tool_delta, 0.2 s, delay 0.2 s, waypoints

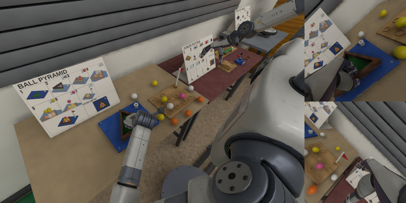R 386 433 763, 0 100 0, -80 0 60, 96, tips 15 -12 123, 21 106 124, 4 106 125, -13 107 122, -28 104 102. L -45 647 395, 5 100 -2, 59 -5 -81, 6, tips 17 -38 124, 22 -60 123, 4 -58 121, -10 -40 66, -21 -39 60. Base. Camera 691, 4 74 67, 100 -6 0

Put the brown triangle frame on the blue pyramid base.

R500500500 L501503509506499501494t501478491i499511496m500510495r500501500l500500500 B500500500
